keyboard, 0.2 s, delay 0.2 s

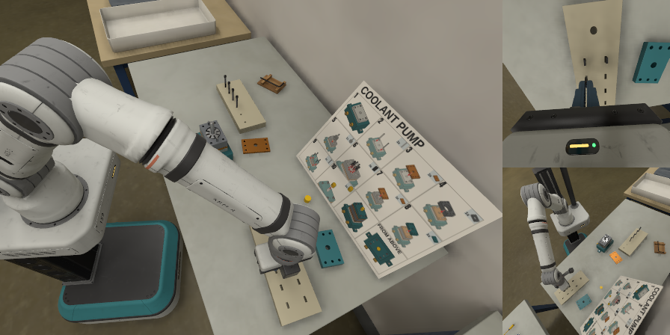R 96 625 153, 1 100 0, 96 -1 29, 3. Base. Camera 693, 5 83 56, 100 -5 0

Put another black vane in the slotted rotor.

> a24 r18 w46 e4 x3
